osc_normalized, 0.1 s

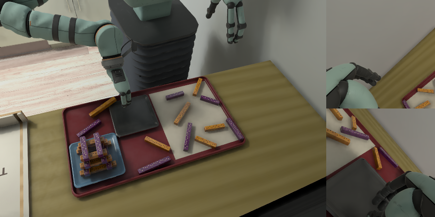R 392 -268 905, 0 0 -100, 100 -8 0, 11, tips 13 28 104, 18 51 105, 3 51 105. L 491 -50 1185, 0 0 -100, -100 0 0, 81, tips 13 10 103, 18 -89 104, 3 -89 105. Camera 858 -378 1497, -53 28 -80, 42 91 5

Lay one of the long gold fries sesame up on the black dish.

[-0.031, -0.091, 0.014, 0.000, 0.000, 0.000, 0.22, 0.000, -0.009, 0.000, 0.000, 0.009, 0.000, 0.000, 0.008, 0.000, -0.002, 0.000, 0.001, 0.000, 0.000, 0.000, -1.00, 0.000, 0.000, 0.000, 0.000, 0.000, 0.000, 0.000, 0.000, 0.000]
